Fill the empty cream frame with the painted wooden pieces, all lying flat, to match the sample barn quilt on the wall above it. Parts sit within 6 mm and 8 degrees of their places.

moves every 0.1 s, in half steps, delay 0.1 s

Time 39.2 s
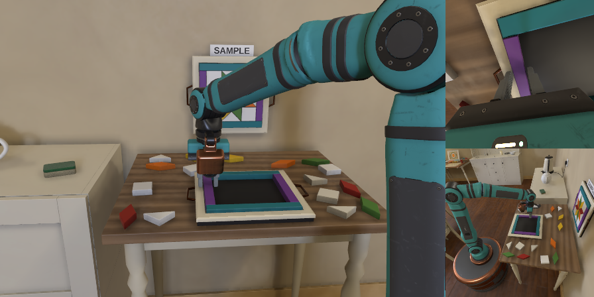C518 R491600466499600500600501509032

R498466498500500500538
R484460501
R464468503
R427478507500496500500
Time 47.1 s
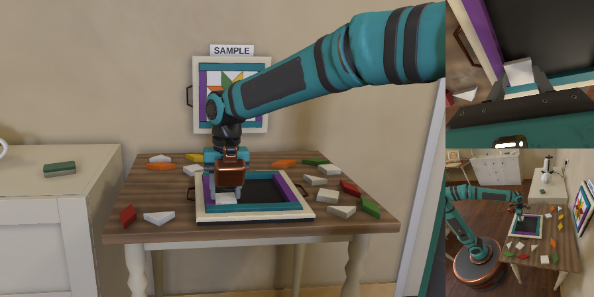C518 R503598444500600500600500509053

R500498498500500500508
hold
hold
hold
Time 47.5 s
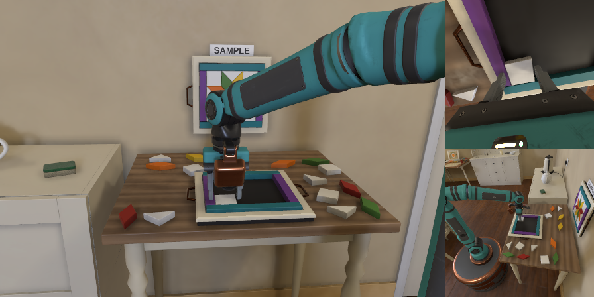C518 R503598444500600500600500509061

hold
R502488500
R502478502500502500509
R497470512500506500500
R489470529500514500500
R477476560500530500500
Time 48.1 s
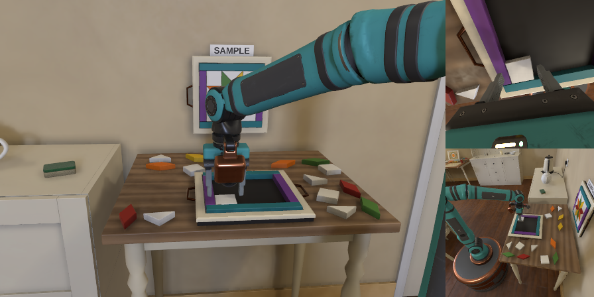C518 R503595446500600500600500507070

R465482590500544500500
R458490614500556500500
R451494626500562500500
R450496632502566502500
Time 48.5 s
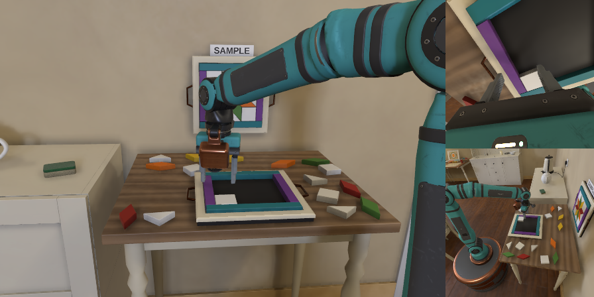C518 R496592462500600499598500479070

R451498633502566501500
R450498633503566501500
R450500631500564500500
R451512627500562500500
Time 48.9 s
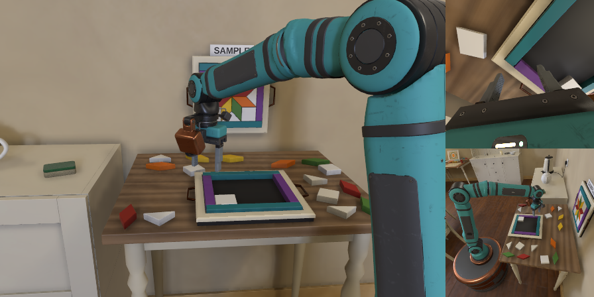C518 R488592483500600499584500446070

R456524615500556500500
R466530589503544500500
R479524558503528500500
R490512527503514500500
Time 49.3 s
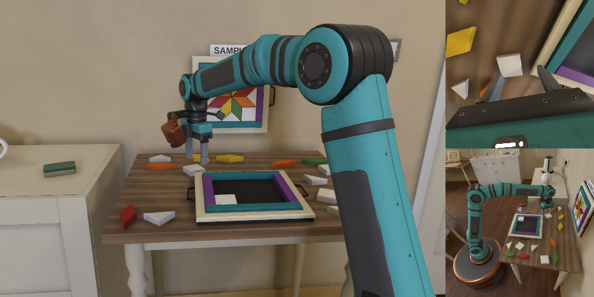C518 R479597505500600499558499419070

R496502509502506501500
hold
hold
hold
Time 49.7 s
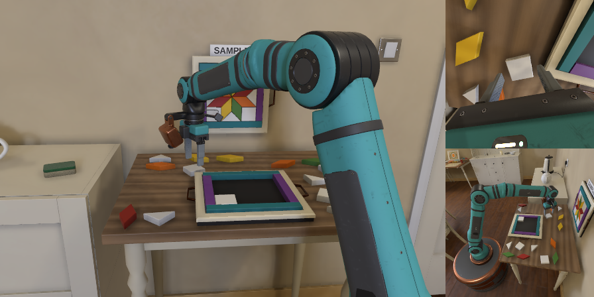C518 R478598508500600500554500416070

R500512500
R500524500502502501500
R500530500
R501524498
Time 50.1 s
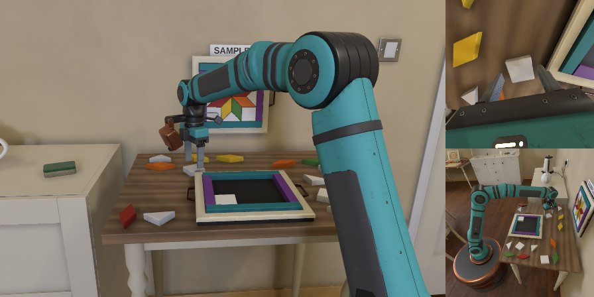C518 R478601508500600500554500416070

R501514498
hold
R501500498
R501498498500500500460
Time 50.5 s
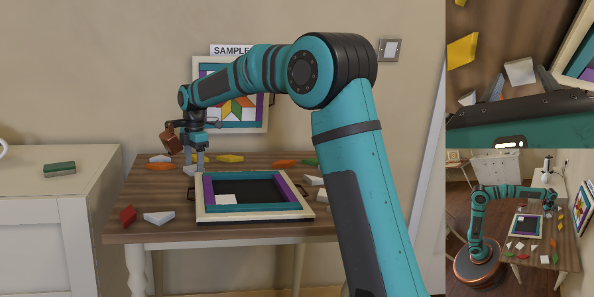C518 R478603508500600500554500416070

R501498498500500500460
R501498498500500500460
R501498498500500500490
R501498498500500500490
R501498498500500500490
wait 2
R501494498
R501472498
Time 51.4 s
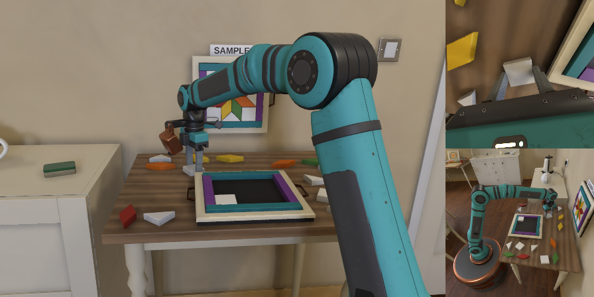C518 R478604508500600500554500416053

R504446498
R510434488500504500500
R521440475500510500500
R536456450500522500500
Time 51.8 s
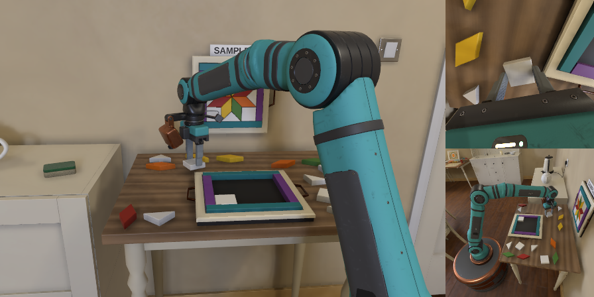C518 R479596507500600500553500415053

R554468425500532500500
R569482405500540500500
R577492397500544500500
R575504397498544499500
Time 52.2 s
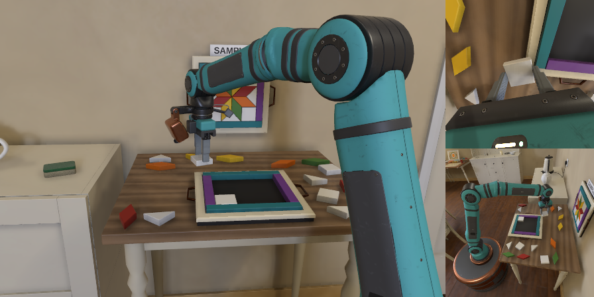C518 R487591496500600500538501407053

R569512405498540499500
R554516427498530500500
R538512450500520500500
R520506473500512500500
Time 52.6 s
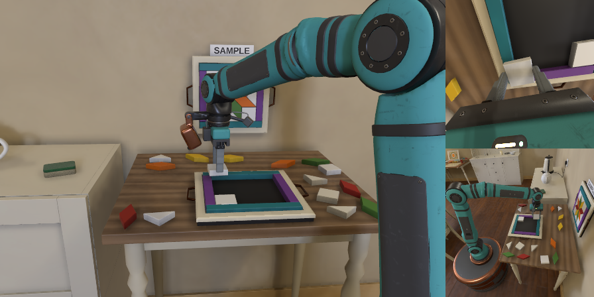C518 R499593479500600500514500401053

hold
hold
hold
hold
hold
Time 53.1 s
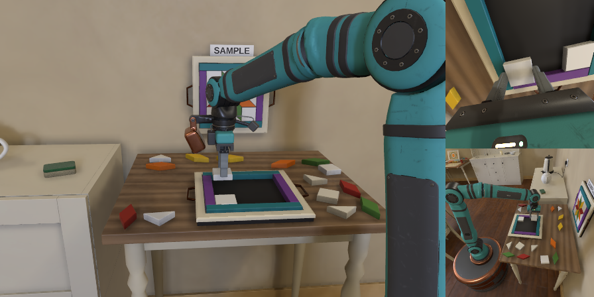C518 R502594476500600500509500400053

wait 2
R502502498
R504506498
R504512498
R502514500
R496516504
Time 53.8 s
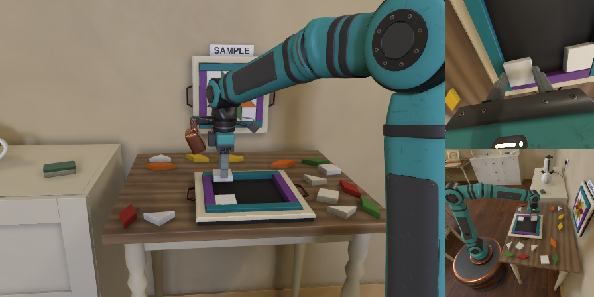C518 R502595476500600500509500400053

R492516505
R492512503
R496506502
hold
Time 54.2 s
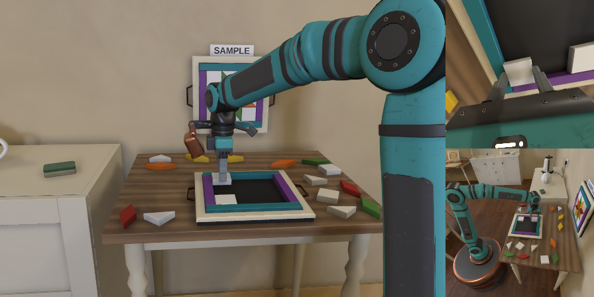C518 R501598477500600500509500400053

hold
R502498498500500500510
R502498498500500500508
hold
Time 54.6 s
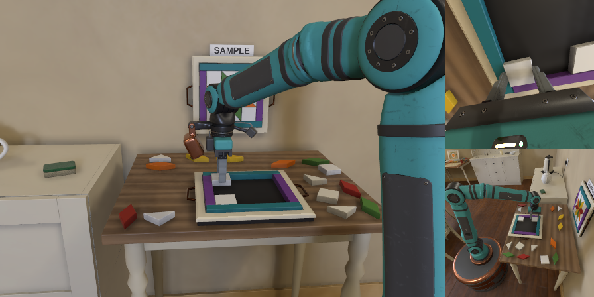C518 R501599477500600500509500400061

hold
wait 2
R500488498
R502476500500500500509
R516466505500498500500
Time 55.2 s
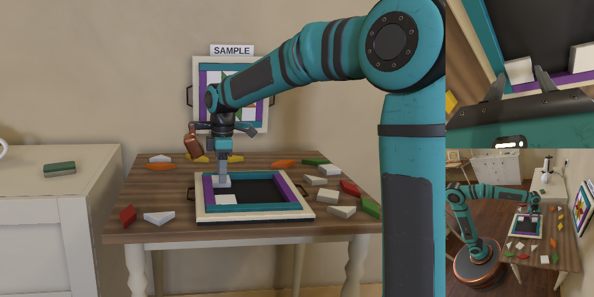C518 R501598477500600500509500400061

R533464511
R566470524500496500500
R597478536500496500500
R622488545500494500500
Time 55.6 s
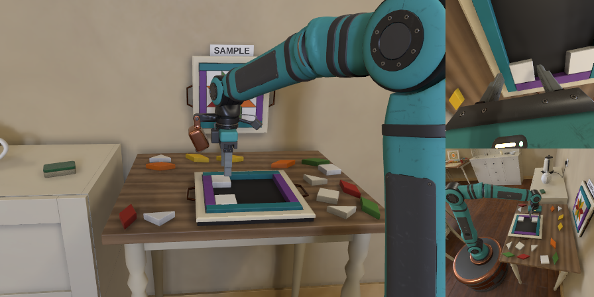C518 R508592480500600500511500401070

R635494549500494500500
R641496551500492498500
R644498553500492498500
R644498553500492498500
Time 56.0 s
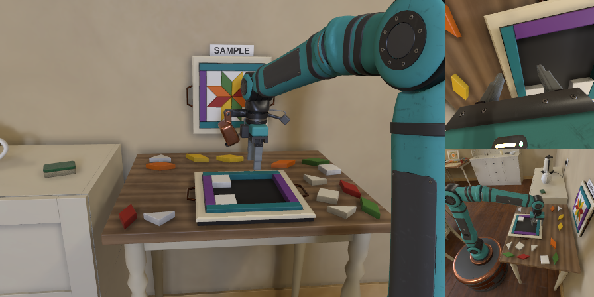C518 R528592488499600499514500401070

R646498553502494498500
R645498553502494498500
R645498552500494498500
R643500553500492498500
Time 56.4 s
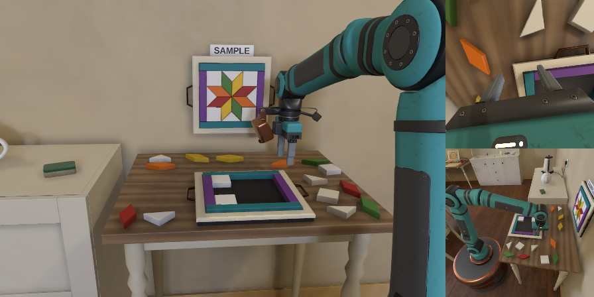C518 R557592499499600500519500402070

R642502553500492498500
R634516551500492498500
R623528546500494498500
R595534535500496498500
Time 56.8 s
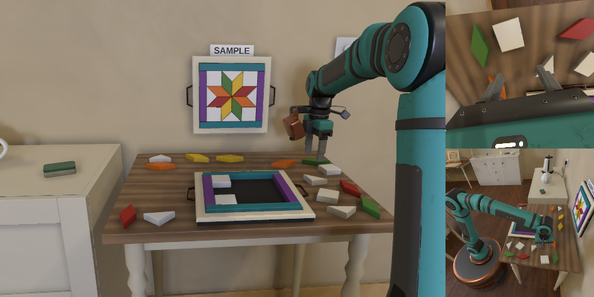C518 R582593508499600499524500403070

R565528522
R532516510
hold
hold
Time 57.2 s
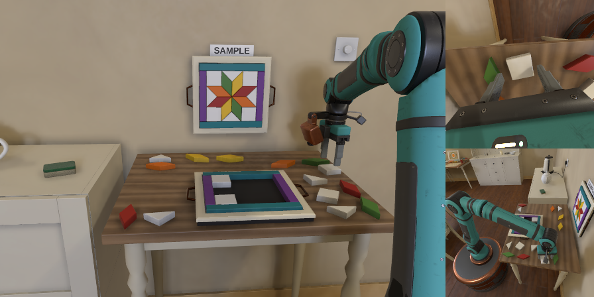C518 R593598512499600499525500403070

R500498498
hold
hold
R500508494
R500520492
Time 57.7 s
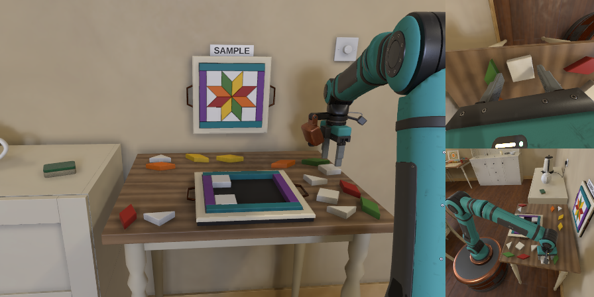C518 R593599512500600500525500403070

R500526492
R499522496
R499514498500498500500
R499506498500498500460
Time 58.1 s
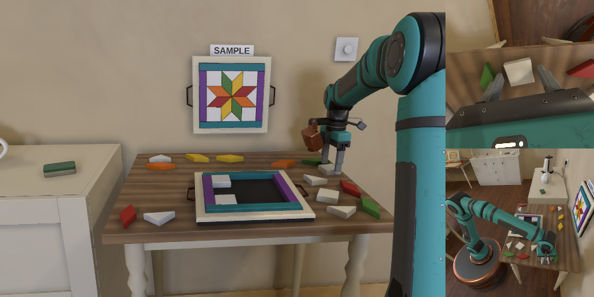C518 R593603512500600500525500403070

R499502498502500501460
R499498498502500499460
R499498498500500500490
R499498498500500500490
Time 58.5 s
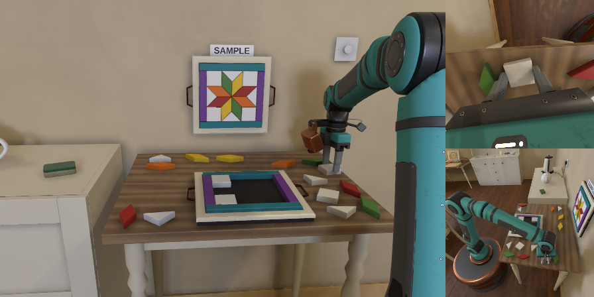C518 R593604512500600500525500403053

R501498498500500500490
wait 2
R499494498
R499472498
R497446497
